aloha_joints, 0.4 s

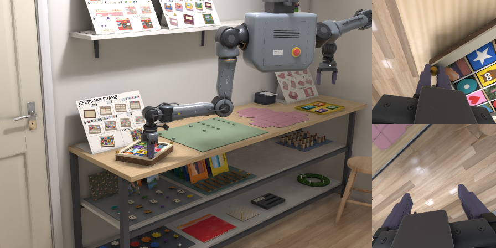R joints -36 106 15 102 -66 9 111, 389 -533 304, 0 0 -100, 0 -100 0, 94. L joints -1 -2 86 94 7 -91 3, 56 625 60, 0 1 -100, 99 10 0, 15. Torso joints 669. Base. Camera -2229 1108 908, 92 -27 -28, -28 -96 1
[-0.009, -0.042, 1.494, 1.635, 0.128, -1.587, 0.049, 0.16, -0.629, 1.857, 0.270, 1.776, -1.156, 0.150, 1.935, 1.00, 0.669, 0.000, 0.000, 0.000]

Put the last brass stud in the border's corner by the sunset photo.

[-0.009, -0.039, 1.494, 1.621, 0.128, -1.580, 0.049, 0.00, -0.629, 1.856, 0.271, 1.776, -1.156, 0.150, 1.935, 1.00, 0.669, 0.000, 0.000, 0.000]
